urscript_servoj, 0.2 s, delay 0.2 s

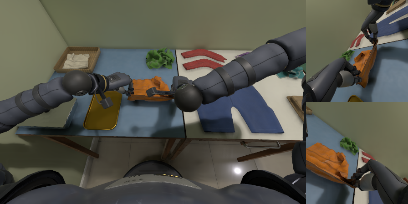R joints 104 28 -121 135 38 -89 124, 449 -96 74, 20 -2 -98, 97 -14 20, 0, tips 17 39 126, 26 49 125, 9 51 127, -10 43 56, -22 42 51. L joints 48 56 -59 132 50 -55 26, 449 104 75, 15 -15 -98, -69 70 -21, 0, tips 15 -43 125, 26 -52 126, 4 -49 126, -10 -43 56, -22 -42 51. Torso joints 619. Base. Head 0 57. Camera 120 0 516, 54 0 -84, 0 -100 0
servoj([1.8110, 0.4934, -2.1075, 2.3608, 0.6587, -1.5538, 2.1708]) # right
rq_move(255) # right
set_thumb([0.017, 0.039, 0.126]) # right
set_index([0.026, 0.049, 0.125]) # right
set_middle([0.009, 0.051, 0.127]) # right
set_ring([-0.010, 0.043, 0.056]) # right
set_little([-0.022, 0.042, 0.051]) # right
servoj([0.8394, 0.9851, -1.0243, 2.2977, 0.8730, -0.9615, 0.4620]) # left
rq_move(255) # left
set_thumb([0.015, -0.043, 0.125]) # left
set_index([0.026, -0.052, 0.126]) # left
set_middle([0.004, -0.049, 0.126]) # left
set_ring([-0.010, -0.043, 0.056]) # left
set_little([-0.022, -0.042, 0.051]) # left
set_torso([0.619])
set_base([0.000, 0.000, 0.0000])
set_head([-0.0010, 0.9996])

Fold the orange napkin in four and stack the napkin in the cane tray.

servoj([1.7335, 0.4798, -2.1584, 2.4014, 0.5679, -1.5802, 2.2078]) # right
set_thumb([0.017, 0.061, 0.118]) # right
set_index([0.021, 0.039, 0.121]) # right
set_middle([0.005, 0.041, 0.121]) # right
set_ring([-0.011, 0.043, 0.056]) # right
set_little([-0.021, 0.041, 0.051]) # right
servoj([0.7480, 1.0052, -1.0558, 2.3455, 0.7622, -0.9501, 0.5059]) # left
set_thumb([0.017, -0.064, 0.118]) # left
set_index([0.021, -0.038, 0.120]) # left
set_middle([0.006, -0.039, 0.121]) # left
set_base([0.000, 0.000, -0.0001])
